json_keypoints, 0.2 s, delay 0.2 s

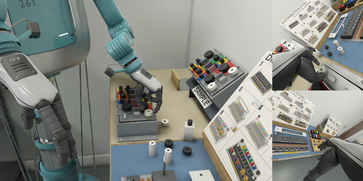R 507 -253 272, 0 0 -100, 100 0 0, 96, tips 15 -12 123, 21 106 124, 4 106 125. L 415 149 96, 0 -1 -100, -93 -37 0, 17, tips 15 -25 124, 15 -70 125, 6 -43 73. Base. Camera 814 -390 512, -57 68 -46, 77 64 -1
{"right": {"points": [507.4, -253.4, 392.4, 449.4, -253.4, 272.4, 565.4, -253.4, 272.4], "thumb": [15.0, -12.0, 123.1], "index": [21.2, 105.6, 124.3], "middle": [4.0, 106.3, 125.3]}, "left": {"points": [414.1, 150.1, 216.0, 397.4, 141.8, 96.1, 431.7, 155.4, 96.0], "thumb": [15.1, -24.6, 124.2], "index": [15.4, -69.6, 125.3], "middle": [6.4, -43.3, 73.3]}, "base": [0.0, 0.0, 0.000]}

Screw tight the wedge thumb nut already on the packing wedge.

{"right": {"points": [507.5, -253.4, 392.3, 449.5, -253.4, 272.3, 565.5, -253.4, 272.3]}, "left": {"points": [413.7, 148.5, 210.0, 405.7, 132.1, 90.0, 421.0, 165.8, 90.1], "thumb": [15.3, -25.2, 124.3], "index": [15.2, -68.9, 125.2], "middle": [6.4, -43.3, 74.5]}, "base": [0.0, -0.1, 0.000]}
